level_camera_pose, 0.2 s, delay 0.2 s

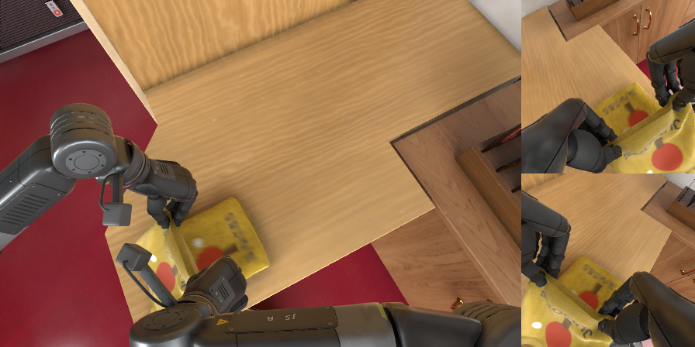R -117 552 11, -44 90 0, 73 36 58, 1, tips 13 36 125, 20 52 126, 4 52 126, -13 48 122, -28 49 109. L -174 552 114, -23 89 -38, -87 -36 -32, 1, tips 18 -34 125, 21 -51 126, 3 -49 125, -12 -47 121, -28 -49 109. Base. Camera 1532, -3 94 34, 100 3 0
R471638253456590500573536558001t500500500i500500500m500500500r500500500l500500500 L456638278477589462413464468001t500500500i500500500m500500500r500500500l500500500 B500500500

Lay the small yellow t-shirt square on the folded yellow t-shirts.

R477643256451587497571542557000t506534485i499482492m500490495r500498499 L463643282471587460415457468000t501466485i498519491m502508496r500500501
